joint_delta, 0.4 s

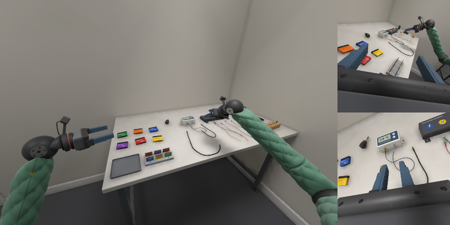R joints 28 57 -7 118 -125 73 28, 785 -463 169, 78 16 -60, 10 -99 -14, 25. L joints 22 25 0 133 -99 67 -10, 645 150 227, 44 -90 -8, -88 -45 14, 110. Torso joints 529. Camera 149 -24 523, 89 -21 -41, -23 -97 0

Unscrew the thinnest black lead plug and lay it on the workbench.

R637411364386484582478497 L500500500501500500501500
